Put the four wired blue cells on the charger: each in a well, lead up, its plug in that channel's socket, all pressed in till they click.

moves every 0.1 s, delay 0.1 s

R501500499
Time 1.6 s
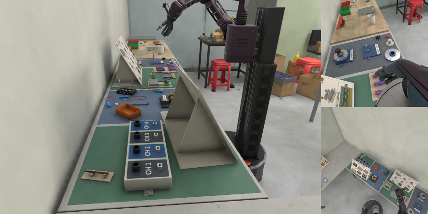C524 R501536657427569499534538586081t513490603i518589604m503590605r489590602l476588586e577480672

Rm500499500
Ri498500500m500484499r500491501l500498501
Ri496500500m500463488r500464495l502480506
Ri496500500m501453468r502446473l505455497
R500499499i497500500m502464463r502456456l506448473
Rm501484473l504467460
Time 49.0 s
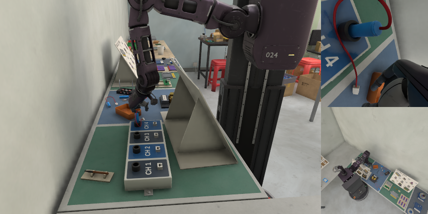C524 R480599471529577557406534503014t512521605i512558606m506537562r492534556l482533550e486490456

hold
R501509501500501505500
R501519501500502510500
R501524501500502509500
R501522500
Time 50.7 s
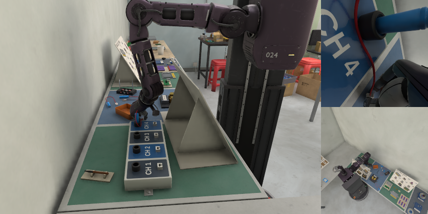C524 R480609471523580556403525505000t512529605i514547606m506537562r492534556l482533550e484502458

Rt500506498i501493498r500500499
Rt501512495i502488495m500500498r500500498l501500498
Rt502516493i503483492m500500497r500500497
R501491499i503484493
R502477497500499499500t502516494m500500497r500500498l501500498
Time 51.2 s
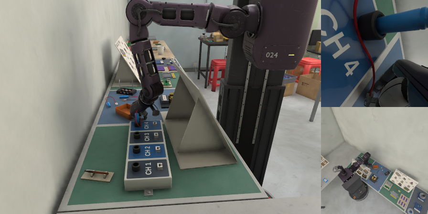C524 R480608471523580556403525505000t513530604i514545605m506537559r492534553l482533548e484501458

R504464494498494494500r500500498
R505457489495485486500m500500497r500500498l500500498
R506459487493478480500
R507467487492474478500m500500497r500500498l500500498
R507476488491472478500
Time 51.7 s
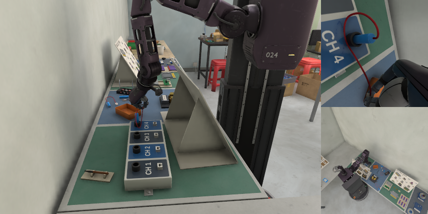C524 R483589466527578556417548472000t513531604i514545606m506537555r492534550l482533545e490477455

R506481488490472478500m500500498r499500498l500500498
R506484488489471479500
R506487489489471481500
R506489490489471482500m500501499r500501499l500501499
R506491491489471482500
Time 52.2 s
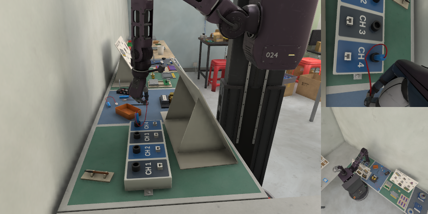C524 R485582460525580555461560431000t513531604i514545606m506537553r492534548l482534544e495468451

R507492490489470483500
R507494490489470484500
R507495490490470486500r500501499l500501499e497504506
R507496491490470486500e495506506
R507497491490470487500
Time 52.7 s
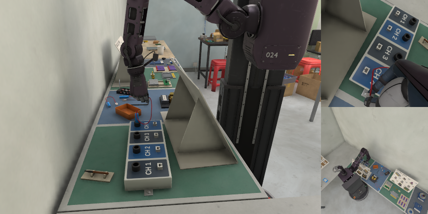C524 R488579456519583552512551415000t513531604i514545606m506538553r492535547l482535543e495469452

R507498491490469487500
R507500491491469488500
R507501491492469489500
R507502492493468489500
R507503492493468489500
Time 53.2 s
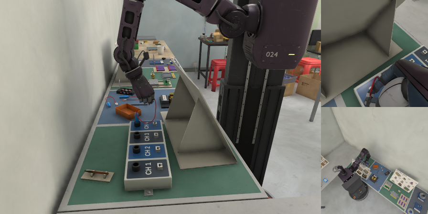C524 R491580452509588547564531430000t513531604i514545606m506538553r492535547l482535543e492473451

R507504492494468489500
R507506492495468489500
R506508492496467489500
R506511492497468490500
R506513493498470491500
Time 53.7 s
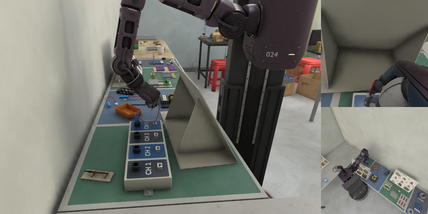C524 R493583448501590543596511474000t513531604i514545606m506538553r492535547l482535543e489481447

R506516494499473492500
R505517495500479494500
R504519496500486496500
R502515498500492497500
hold
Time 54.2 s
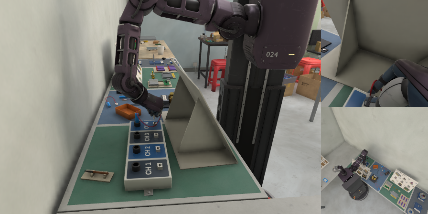C524 R495592446497591542600500507000t513531604i514545606m506538553r492535547l482535543e486493446

R501502500500499500500
hold
hold
R501500500501503499500t502514495i503485494r500501500
R501502499502506498500t501512496i502487495
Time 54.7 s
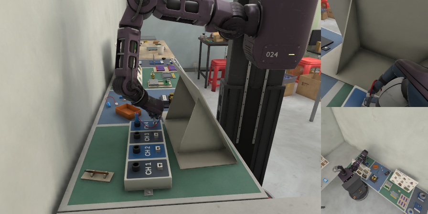C524 R495592446498591542600500507000t513531604i514545606m506538553r492535547l482535542e486494446

R501503499502508497500t501511497i502488496
R501503500502507497500t501510497i502489496
R501503500502505498500t501509497i502490496
R502504500l500500501
R501503500t501509497i502491497
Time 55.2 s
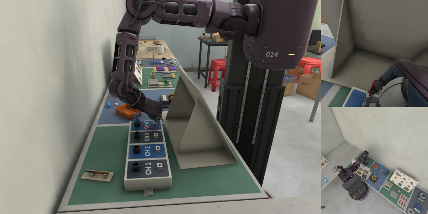C524 R495594446505589545600496497000t512530605i514545606m506538553r492536547l482535543e485498448

R501503500i501491497m500500501r500500501
hold
hold
Rt500508498m500499501r500499501l501499501
hold
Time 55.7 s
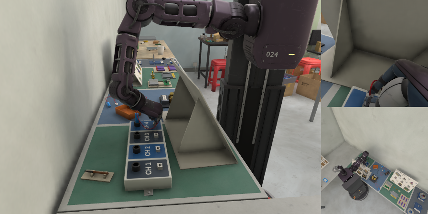C524 R495595446505589545600496497000t513530605i514545606m506538554r492536548l482535544e485499449

hold
R502502499499503506500t501513496i502487495m500500501
R503502499499506512500t502520492i504480491
R504502498499508514500t502522490i504478489m500501499r500501499l500501499
R503502498500506511500
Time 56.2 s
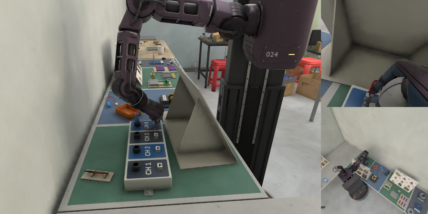C524 R496595446498590544599507490000t513530605i514544606m506537555r492535549l482534544e486494446

R500502499500498497500t502522491r499501498
R496502500500491483500m500500499
R495503501500491481500
R496502501501495487500
R498502500501498492500
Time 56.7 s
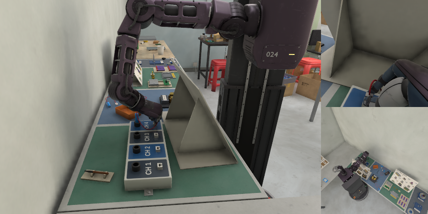C524 R495595446510589545599490498000t514531604i515544606m506538553r491536547l482535543e484502450

R499502499501498493500
R498501500500499493500e499517507
R497501500501499493500
R499502499500499495500
R503503499500501503500e501489479
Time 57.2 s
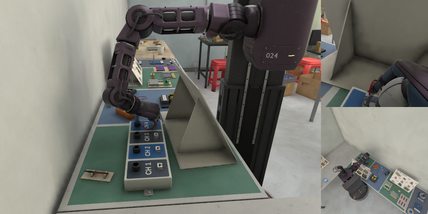C524 R494595446518587547598479500000t514531604i515545606m506538553r491536547l482535543e484510453

R505502499499504511500
R505501500499504515500
R503501500498503510500
hold
hold
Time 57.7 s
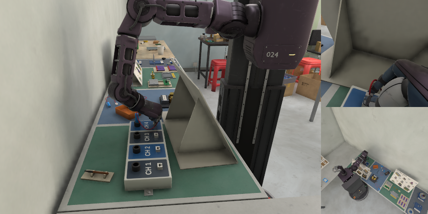C524 R495595446508589545600494495000t514531604i515544606m506538553r491536547l482535543e485499444

R500502499500500499500
R499503499500500497500t503530485i506469482
R499504500500500497500t503534480i507466477
R499505500500500498500t503535480i507465476
R500505499500500499500
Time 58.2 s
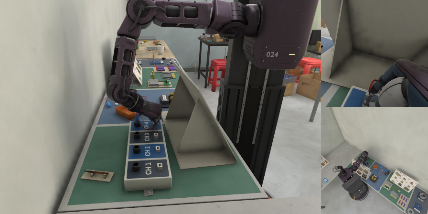C524 R495596446511589545599490495000t514531604i514544606m506538553r491536547l482535543e485502446

R500506499
R502506498499500505500
R502505499499500508500
R500503499500500500500
R498503499500500489500
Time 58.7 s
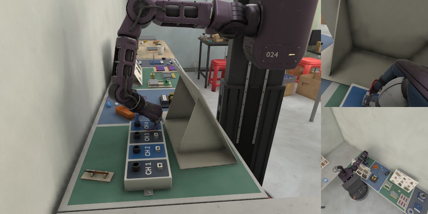C524 R495597445508589545600494495000t514531604i514544606m506538553r491536547l482535543e485501445

R498503500500500492500
R500503501499500501500
R501502500499500505500
hold
hold
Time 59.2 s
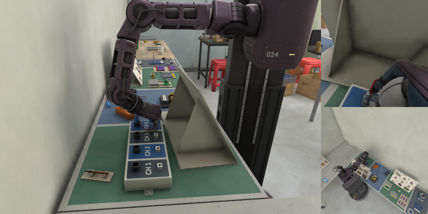C524 R495597445512589545599490495000t514532604i514545606m506538553r491536547l482535543e485503447

hold
R501501500500500500500t503531483i507467479
R501499500t501515493i503484492m500499504r500499503l500500501
R501498499t499496499i499505498m500500506r501497505l501498505
R501497499t499489500i499513499m500499508r500499504l501498506
R502492498t499488500i499514499m500498504
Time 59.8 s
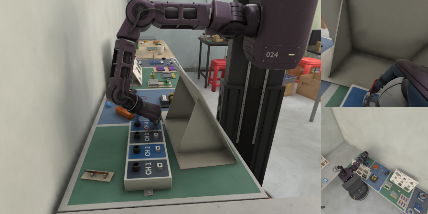C524 R495597445512588545599489495000t513530604i514547605m506537558r492534551l482534546e485502446

R501486498t499490501i499514500m500499503r500500502l500500503
R501479496t500496501i499509500
R500474495t500500501r500500502l500500501
R500474494r500500502
R499478494t500501500i500500501
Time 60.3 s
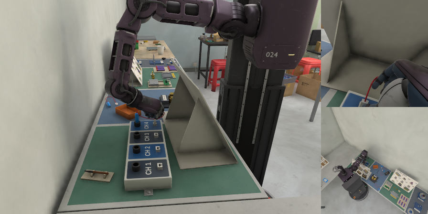C524 R494588444511589545599490495017t512520605i512563604m506536562r492534554l482533550e487492442

R500487496i500498501
Ri500496501
Ri500496500
hold
hold
